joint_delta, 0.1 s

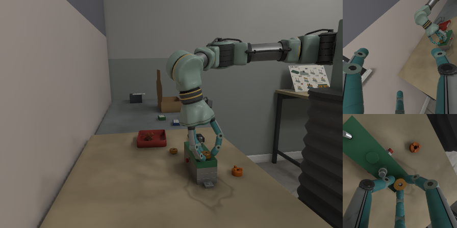R joints 89 20 -98 75 -109 105 94, 526 -89 88, -23 6 -97, -27 95 12, 26, tips 0 -21 146, 19 11 146, -18 11 147. L joints -20 61 41 138 -97 44 -124, 417 309 325, 79 -61 -11, -61 -76 -21, 142, tips 0 82 147, 71 -41 147, -71 -41 147. Torso joints 423. Base. Camera 725 466 337, -18 -96 -23, -98 19 -2

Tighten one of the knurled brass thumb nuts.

R508488483487504510439503t500498500i502501500m498501500 B500500500
